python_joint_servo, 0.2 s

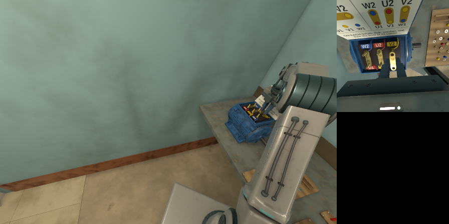R joints 4 40 -12 72 8 68 38, 661 -115 235, 0 -1 -100, -80 -59 1, 15. Torso joints 545. Base. Camera -2 181 749, 64 26 -73, 38 -92 0
arm.servo_j([0.066, 0.705, -0.206, 1.259, 0.135, 1.191, 0.660])
arm.gripper.move(0.015)
torso.move(0.545)
base.move(0.000, 0.000, 0.000)

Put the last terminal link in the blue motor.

arm.servo_j([0.066, 0.707, -0.205, 1.268, 0.135, 1.181, 0.659])
arm.gripper.move(0.000)
